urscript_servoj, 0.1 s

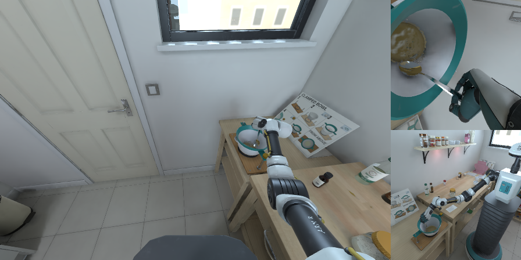R joints 44 19 58 32 -44 -104, 726 -423 189, 71 -54 -45, 51 84 -20, 4, tips 17 33 107, 18 59 108, 7 44 65, -10 42 57, -22 41 52. Torso joints 428. Base. Head 0 41. Camera 79 -5 719, 75 0 -66, 0 -100 0
servoj([0.7660, 0.3231, 1.0112, 0.5672, -0.7646, -1.8162])
rq_move(245)
set_thumb([0.017, 0.033, 0.107])
set_index([0.018, 0.059, 0.108])
set_middle([0.007, 0.044, 0.065])
set_ring([-0.010, 0.042, 0.057])
set_little([-0.022, 0.041, 0.052])
set_torso([0.428])
set_base([0.000, 0.000, 0.0000])
set_head([-0.0008, 0.7193])

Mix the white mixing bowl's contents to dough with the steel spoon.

servoj([0.6162, 0.3445, 1.2520, 0.5255, -0.8559, -1.6932])
rq_move(255)
set_thumb([0.017, 0.035, 0.104])
set_index([0.019, 0.053, 0.105])
set_ring([-0.011, 0.042, 0.057])
set_little([-0.021, 0.041, 0.052])
set_base([0.000, 0.000, 0.0003])
